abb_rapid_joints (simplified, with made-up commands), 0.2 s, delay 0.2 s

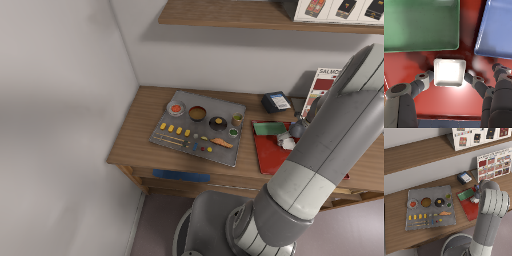R joints 22 35 -9 107 -3 45 35, 517 -260 28, 0 0 -100, 12 -99 0, 69, tips 0 -45 176, 30 106 171, 0 47 178, -30 106 171. Torso joints 748. Base. Camera 11 170 767, 56 11 -82, 19 -98 0
MoveAbsJ [22.4,34.9,-8.9,107.3,-3.5,44.7,35.2], v10, fine, tool0;
g_MoveTo 68.7;
Set_thumb [0.0,-44.6,175.7];
Set_index [30.3,106.1,170.5];
Set_middle [0.0,47.4,177.9];
Set_ring [-30.3,105.5,171.2];
Set_torso [748.1];
Set_base [0.0,0.0,0.0];

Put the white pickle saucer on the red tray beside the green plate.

MoveAbsJ [22.4,34.8,-8.9,107.2,-3.5,44.9,35.1], v10, fine, tool0;
g_MoveTo 81.5;
Set_thumb [0.0,-52.9,175.7];
Set_index [30.3,115.1,164.5];
Set_middle [0.0,53.0,177.9];
Set_ring [-30.3,114.5,165.2];
